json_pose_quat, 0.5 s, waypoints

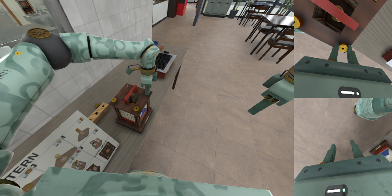R 352 -367 1131, 1 -1 -100, -50 86 -1, 46. L 504 35 1030, 0 0 -100, 100 -1 0, 26. Base. Camera 127 6 1416, 64 5 -77, 8 -100 0
{"right": {"position": [0.352, -0.367, 1.131], "rotation": [0.002, -0.260, 0.966, -0.005], "gripper": 0.046}, "left": {"position": [0.504, 0.035, 1.030], "rotation": [0.003, -0.710, -0.704, 0.000], "gripper": 0.026}, "base": [0.000, 0.000, 0.000]}

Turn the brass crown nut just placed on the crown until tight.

{"right": {"position": [0.352, -0.366, 1.131]}, "left": {"position": [0.504, 0.036, 1.030], "rotation": [0.003, -0.966, -0.257, 0.003], "gripper": 0.017}}
